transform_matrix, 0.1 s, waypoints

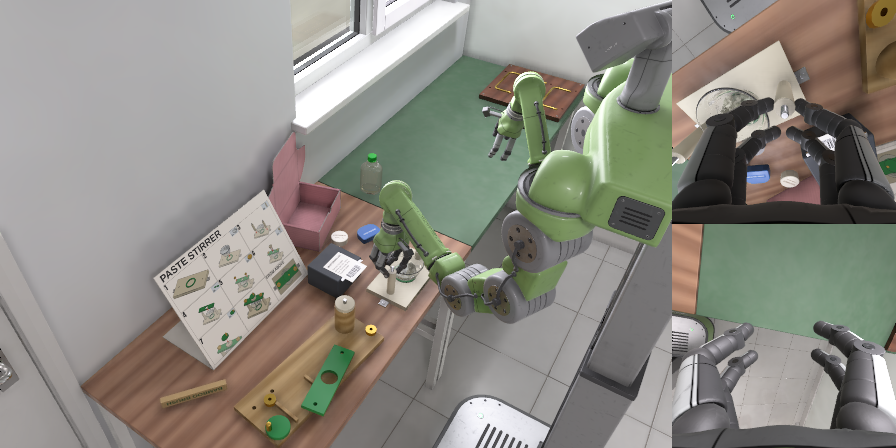R 386 -501 269, 24 -24 -94, 27 -91 30, 66, tips 19 -41 147, 18 41 147, -18 41 147, -18 -41 146. L 479 -9 102, 0 0 -100, 49 87 1, 20, tips 18 18 147, 18 -18 147, -18 -11 145, -18 11 145. Base. Camera -28 1017 1275, 41 -62 -67, -83 -56 0
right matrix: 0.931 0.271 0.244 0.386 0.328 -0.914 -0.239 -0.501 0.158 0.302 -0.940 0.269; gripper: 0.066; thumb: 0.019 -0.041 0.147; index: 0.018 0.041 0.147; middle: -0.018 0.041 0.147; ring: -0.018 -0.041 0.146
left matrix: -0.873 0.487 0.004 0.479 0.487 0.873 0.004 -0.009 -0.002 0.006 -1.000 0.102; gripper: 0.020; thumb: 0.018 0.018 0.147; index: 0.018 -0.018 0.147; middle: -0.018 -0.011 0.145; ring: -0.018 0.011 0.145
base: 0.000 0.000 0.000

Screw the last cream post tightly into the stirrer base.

right matrix: 0.930 0.271 0.248 0.386 0.330 -0.913 -0.238 -0.500 0.162 0.303 -0.939 0.270; thumb: 0.019 -0.041 0.146; middle: -0.018 0.043 0.147
left matrix: -0.491 0.871 0.000 0.471 0.871 0.491 0.001 -0.015 0.001 0.000 -1.000 0.102; gripper: 0.005; thumb: 0.018 0.014 0.146; index: 0.018 -0.015 0.146; middle: -0.018 -0.015 0.146; ring: -0.018 0.015 0.146
